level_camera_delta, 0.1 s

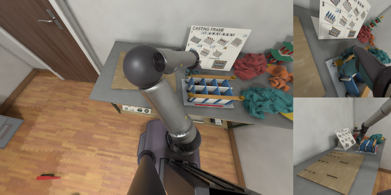R 300 552 462, 0 100 0, 83 0 56, 23, tips 15 30 124, 24 69 126, 6 66 125, -10 40 66, -21 39 60. Base. Camera 671, 0 90 44, 100 0 0

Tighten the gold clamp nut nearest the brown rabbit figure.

R499501500500497499482t502514495i499488497m500491497r500500497l500500497 B500500500
